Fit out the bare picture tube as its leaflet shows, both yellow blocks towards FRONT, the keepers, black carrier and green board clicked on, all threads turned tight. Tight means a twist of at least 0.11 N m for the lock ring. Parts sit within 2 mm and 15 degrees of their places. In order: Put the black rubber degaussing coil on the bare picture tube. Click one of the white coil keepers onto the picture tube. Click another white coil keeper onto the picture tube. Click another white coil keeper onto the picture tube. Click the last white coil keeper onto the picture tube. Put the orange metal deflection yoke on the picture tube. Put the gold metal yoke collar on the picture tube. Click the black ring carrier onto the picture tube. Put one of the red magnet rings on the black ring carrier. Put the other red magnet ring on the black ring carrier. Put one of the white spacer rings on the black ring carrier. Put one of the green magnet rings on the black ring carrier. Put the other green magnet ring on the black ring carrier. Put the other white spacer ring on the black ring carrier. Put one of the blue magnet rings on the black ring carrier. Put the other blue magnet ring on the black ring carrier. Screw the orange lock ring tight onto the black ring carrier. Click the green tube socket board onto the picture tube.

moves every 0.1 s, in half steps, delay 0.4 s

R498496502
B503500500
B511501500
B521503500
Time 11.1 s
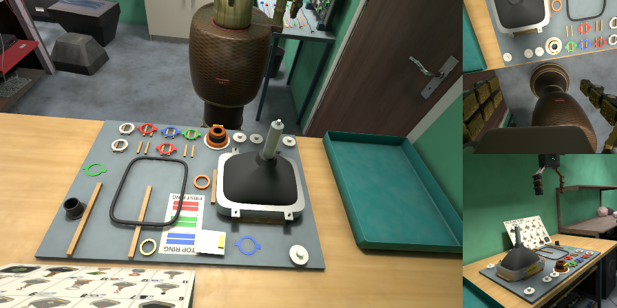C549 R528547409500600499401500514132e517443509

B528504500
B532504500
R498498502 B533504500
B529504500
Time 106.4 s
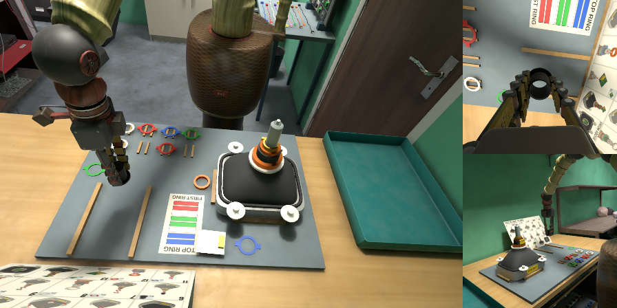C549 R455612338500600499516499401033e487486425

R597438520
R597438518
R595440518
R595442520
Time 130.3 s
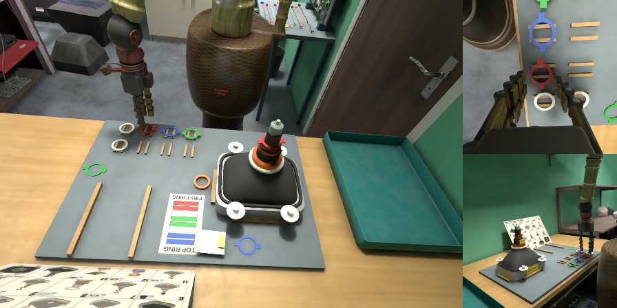C549 R445638410500600500498500400050e475476451

R502522500500498500500
R502532502
R502532502
R502524502
R502514502
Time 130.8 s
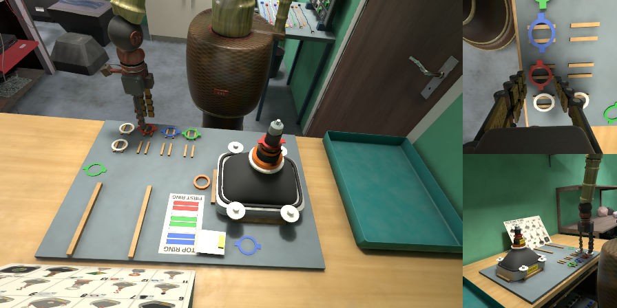C549 R445640410500600500499500400050e474478450

hold
hold
hold
R502498502500500500484
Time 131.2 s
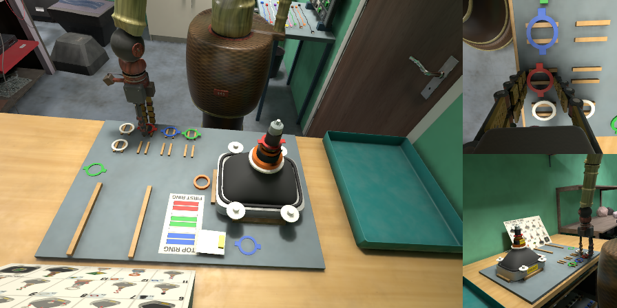C549 R446646410500600500499500400050e472482447

hold
hold
hold
hold
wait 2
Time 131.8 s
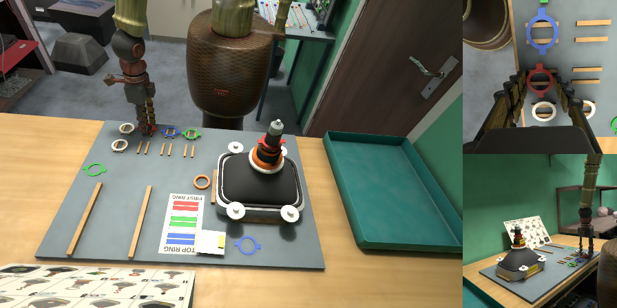C549 R446646410500600500499500400049e472482447

hold
hold
hold
R502486502
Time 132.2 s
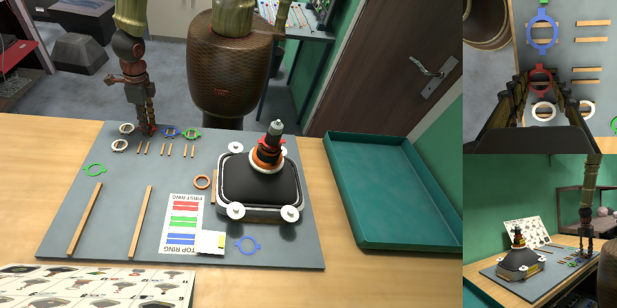C549 R446646410500600500499500400042e472482447

R506470500
R518450491500498500500
R533438482
R551428473500498500500
R560422464500498500500
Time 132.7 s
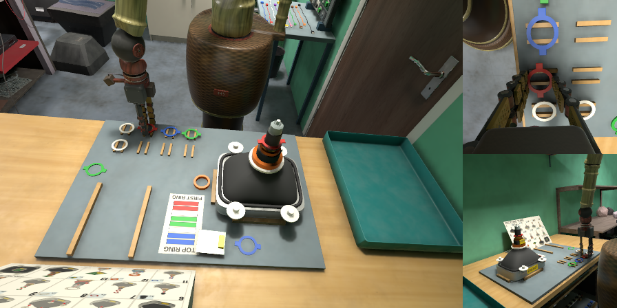C549 R446645410500600500499500400042e473480448

R568418460
R572420460502496498500
R574422458
R574422458500498498500
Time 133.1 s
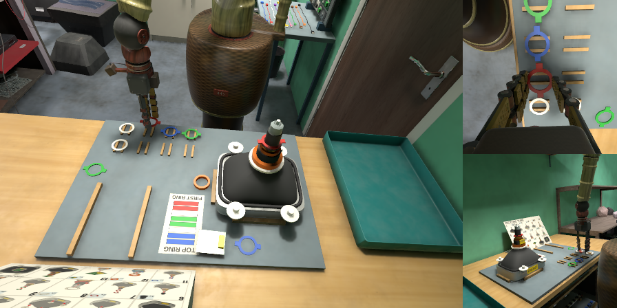C549 R453631406499600500501500400042e483470452

R574422456500498498500
R576426458500496498500
R575426454
R575428454500498498500
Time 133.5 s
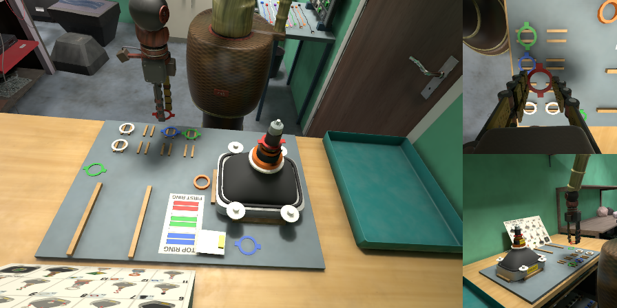C549 R469615396499600500503500400042e495462457

R577430453500498498500
R577432453
R579432453500496498500
R579432451
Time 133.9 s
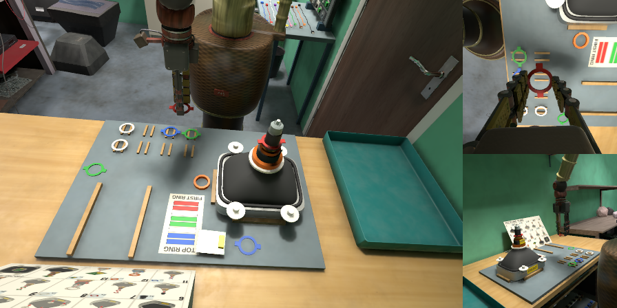C549 R485599387499600500504500400042e504457461

R581436451
R581440449500498498500
R581444449500496498500
R583446449
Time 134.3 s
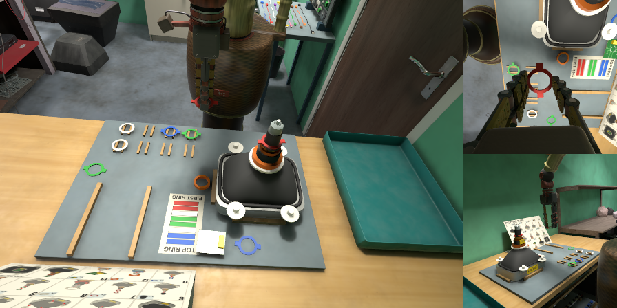C549 R502585377499600500506500400042e511454461

R583456451498498498500
R581468453498498498500
R570488460
R552508469500498498500
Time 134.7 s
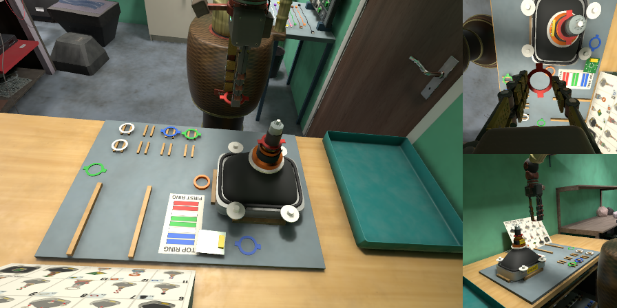C549 R519573366499600501508501400042e517455458

R531530480500496498500
R516544491
R506542500
R500530502
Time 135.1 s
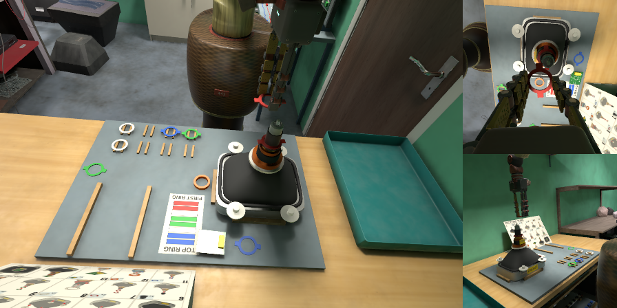C549 R536569356499600500509501400042e523458451

R498514504
hold
hold
hold
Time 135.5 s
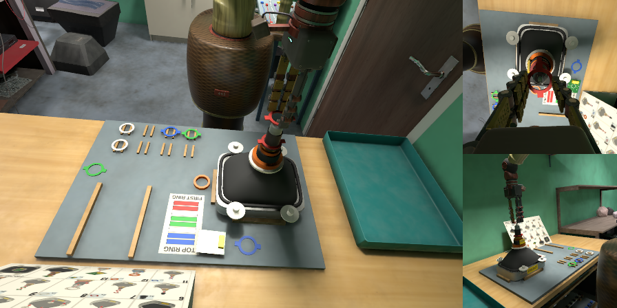C549 R540577354500600501511501401042e524461447

hold
R496496502
R494496504
hold
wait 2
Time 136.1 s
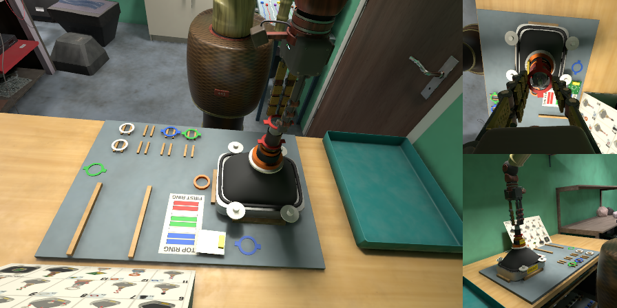C549 R540579354500600500511500401042e524461447

R498510502
R498520502
R498524502
R498516500
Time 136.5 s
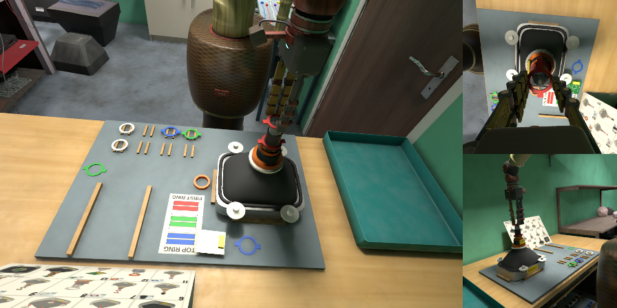C549 R539579354500600500511500401042e524461447

R496514502
R496512504
R498506504
hold
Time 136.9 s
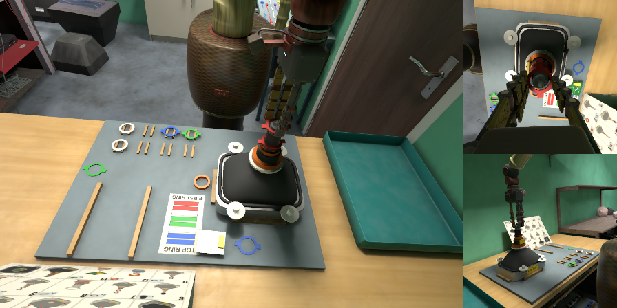C549 R539583354500600500511500401042e525463445

hold
R500492504
R500482504
hold
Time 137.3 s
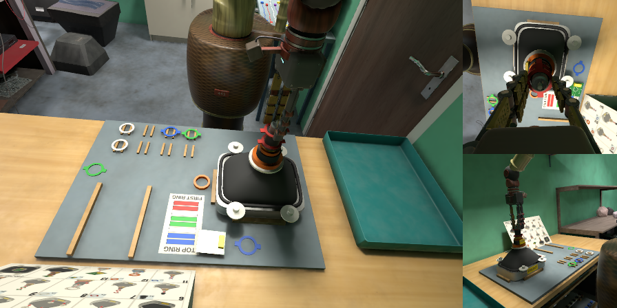C549 R539585354500600500511500401042e525463444

R498488504
hold
hold
R498500502
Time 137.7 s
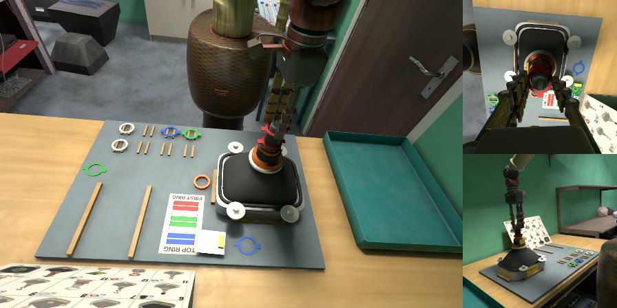C549 R539583354500600500511500401042e525463445

R498504502
R498510502
R498510502
R498506504
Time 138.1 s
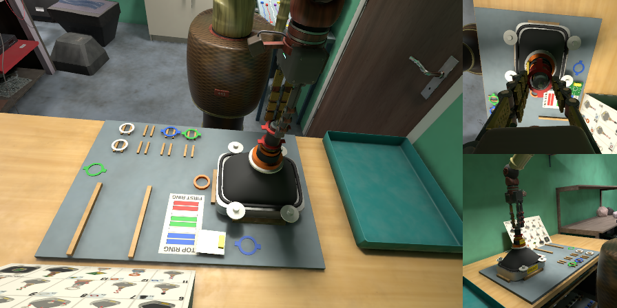C549 R539583354500600500511500401042e525463445

hold
hold
hold
R498506502
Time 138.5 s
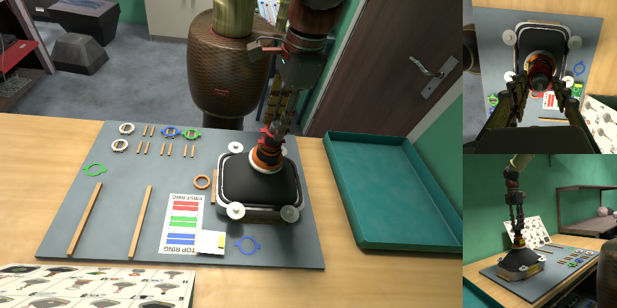C549 R539586354500600500511500401042e525463444

R496518502
R496526502
R498526502
R498522502
R498514502500500500510
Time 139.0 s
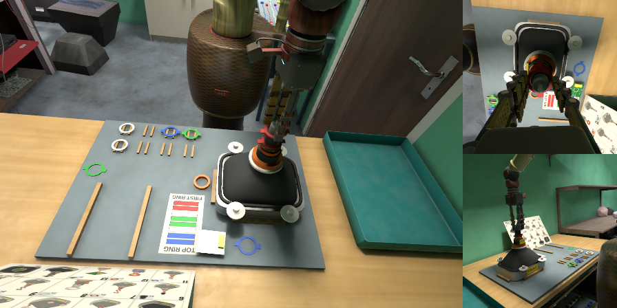C549 R539587354500600500511500401042e525464443

R498504504498500500508
Re503500486
hold
hold
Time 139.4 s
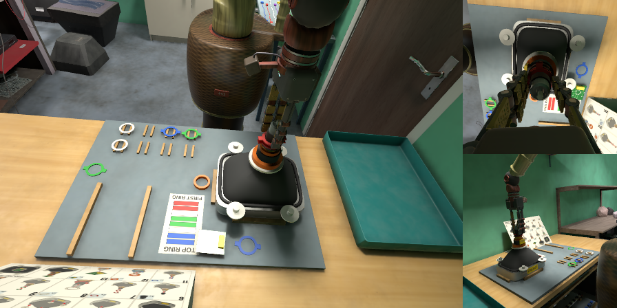C549 R539593354500600500511500401042e525466441

hold
hold
R498496502
hold
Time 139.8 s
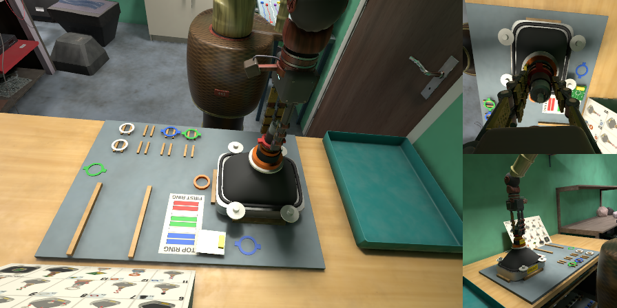C549 R539593354500600500511500401047e525465441

hold
R498484502
R498468502
R498444502
R498428504
R492414502
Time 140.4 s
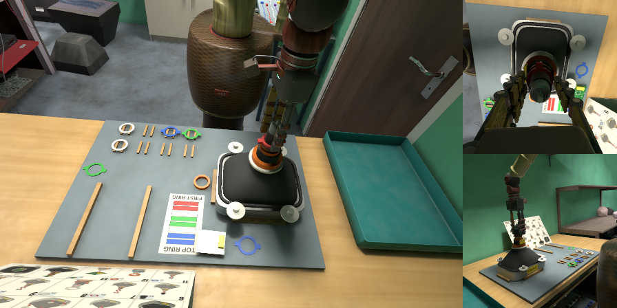C549 R539593354500600500511500401050e525465442

R482414503502502500500
R466424504
R448444507
R426466510500502500500
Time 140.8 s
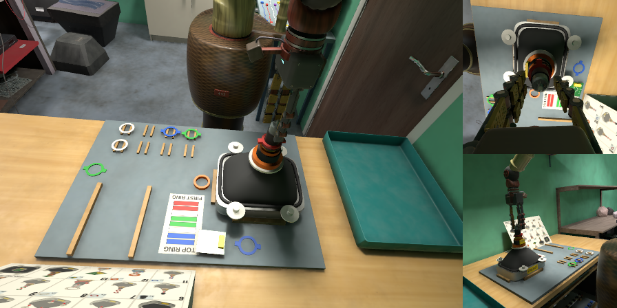C549 R539581354500600499511499401050e524460447

R409482515
R399502520500504500500
R397516522
R399528524
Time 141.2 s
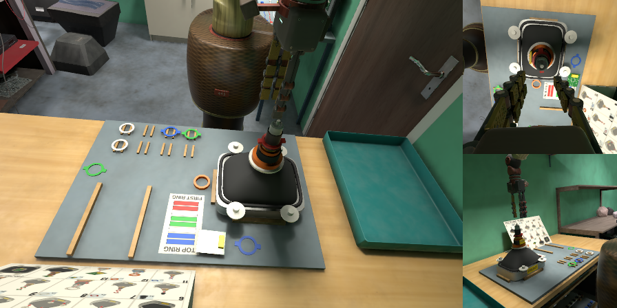C549 R531567355500600500510500400050e520456452

R401536526500502502500
R403542528
R405544528500502502500
R408548529500502500500
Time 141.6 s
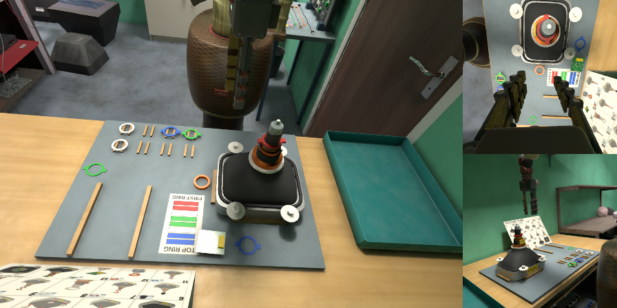C549 R510569358501600500508500400050e512456454

R408550529500504500500
R410552531
R414556533500502502500
R416558533
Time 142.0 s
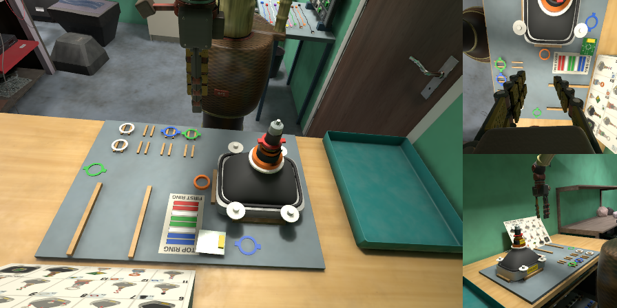C549 R489579363500600500506500400050e504457453

R418560533500502502500
R420562535
R422564535498502502500
R424564536498504502500
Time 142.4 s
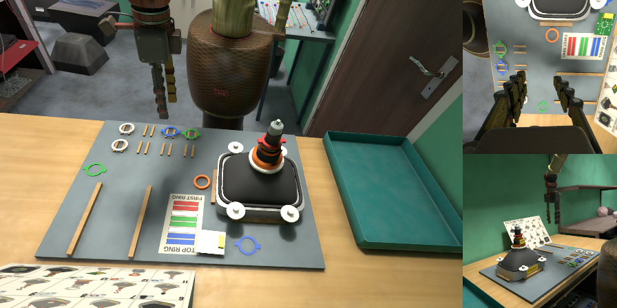C549 R470591369501600500504500400050e495461451

R426566538
R428568536500502502500
R432572536500502502500
R436574534500502502500
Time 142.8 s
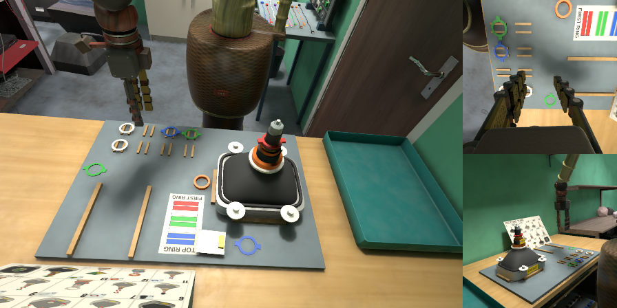C549 R453605376501600500503500400050e485467448

R444572533500502502500
R458568529500502502500
R469558522498502502500
R485542513498502502500
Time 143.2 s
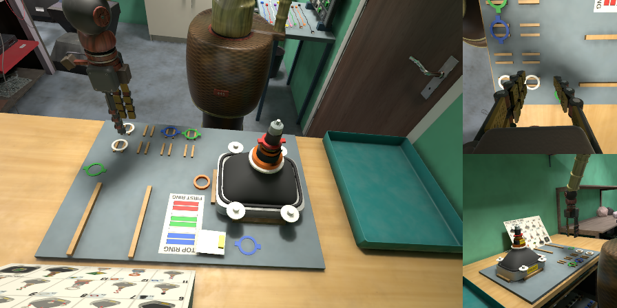C549 R437620384501600500501500400050e474476445

R494528506500502502500
R500512502500502502500
hold
hold
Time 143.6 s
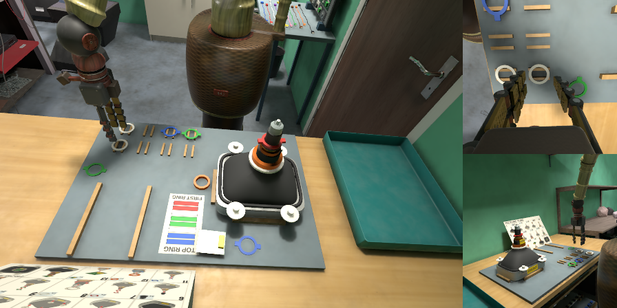C549 R428635389501600500500500400050e467484442

R502496502
hold
R504496500
R506496500
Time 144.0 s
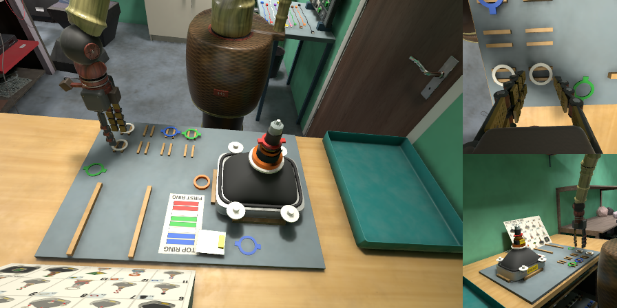C549 R428637389500600500499500400050e466485442

hold
hold
hold
R502508500
R504522500
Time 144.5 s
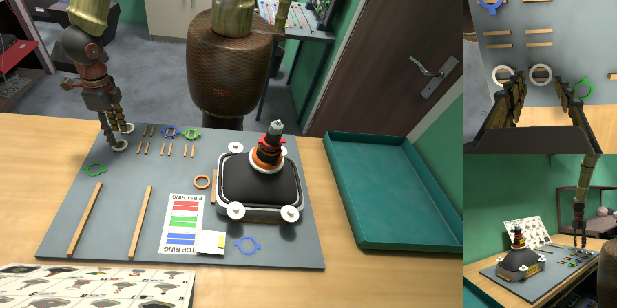C549 R428638389500600500499500400050e466485441

R504532500
R502532500
R502524502
R502514504
R502504502
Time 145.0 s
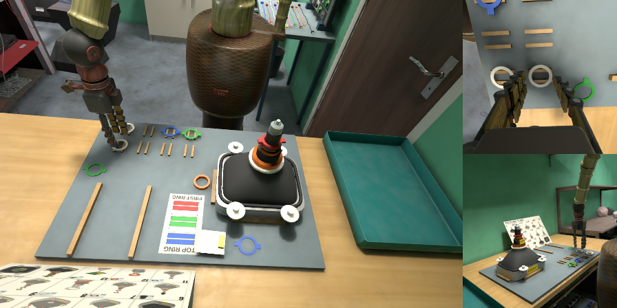C549 R428641389500600500499500400050e465488440

hold
hold
R502498502500500500484
hold
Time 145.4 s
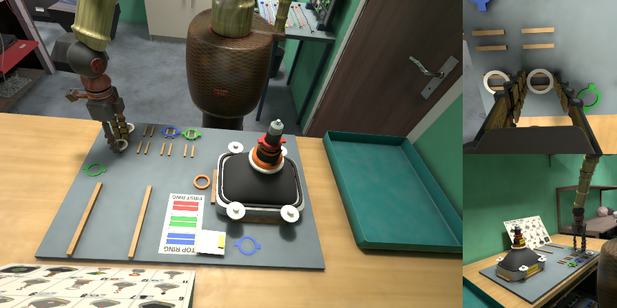C549 R428646389500600500499500400050e464491438

hold
hold
hold
hold
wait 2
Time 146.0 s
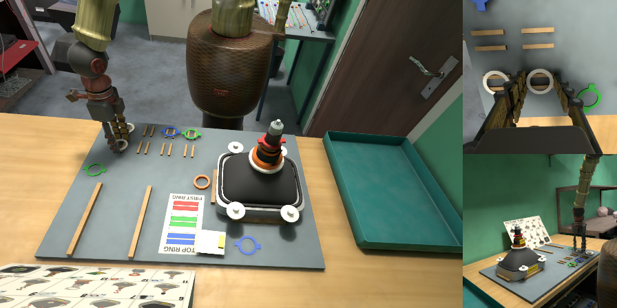C549 R428646389500600500499500400049e464491438

hold
hold
hold
hold
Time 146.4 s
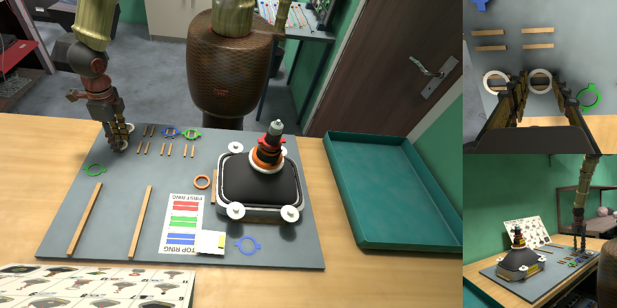C549 R428646389500600500499500400042e464491438

R502486502
R506472502
R520452497
R540440492
R559430483
R575426478
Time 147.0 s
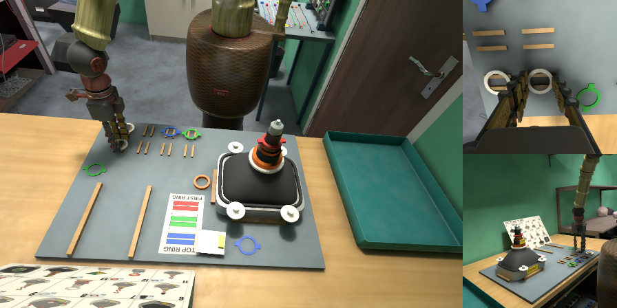C549 R429644389500600500499500400042e465489439

R581424475
R585424475
R587426475
R589428473
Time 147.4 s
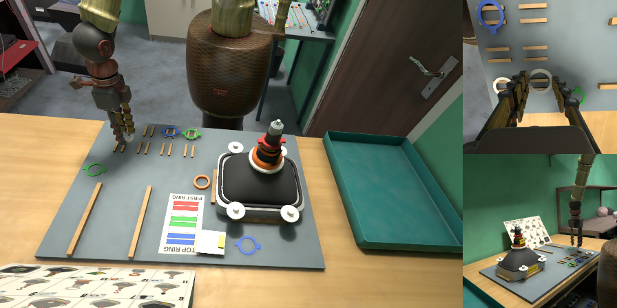C549 R440630385500600500499500400042e475479442

R591430473
R591432473
R591432473
R591434473
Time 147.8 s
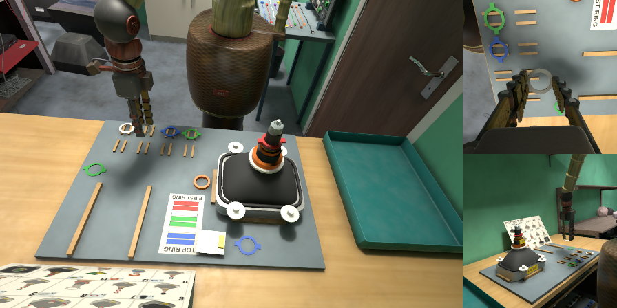C549 R458615380499600500499500400042e488469446

R592434471
R593436473
R592436471
R592438471
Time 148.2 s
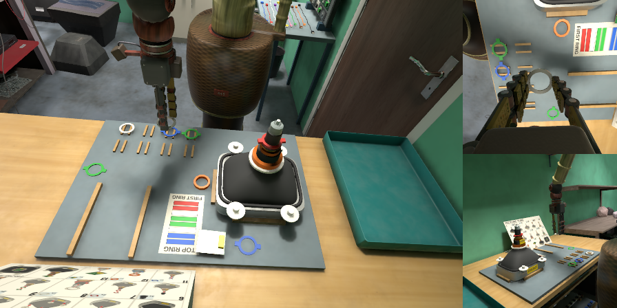C549 R477601374499600500499500400042e499462450

R594442470
R594442470
R596444470
R596448470
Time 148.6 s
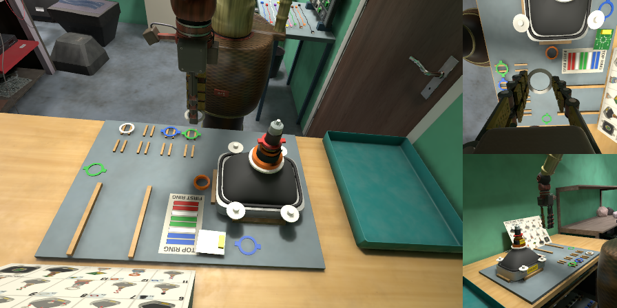C549 R497588367500600500499500400042e508458453

R596452470
R592458471
R583472473500500500500
R569492480
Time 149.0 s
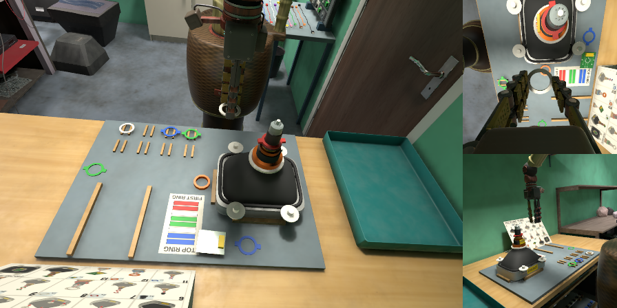C549 R518577361500600500499500400042e516457453

R545512487500500498500
R524526495
R506530500
R500526502
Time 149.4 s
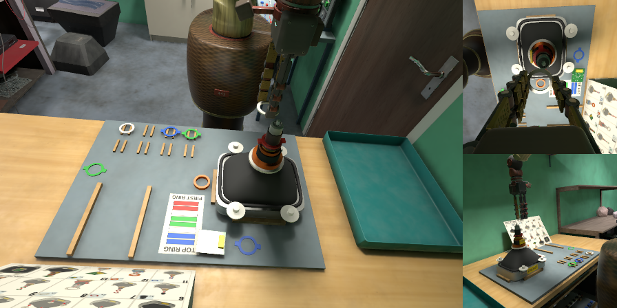C549 R536572355499600500499500400042e523458450

R498514502
hold
R498496504
hold
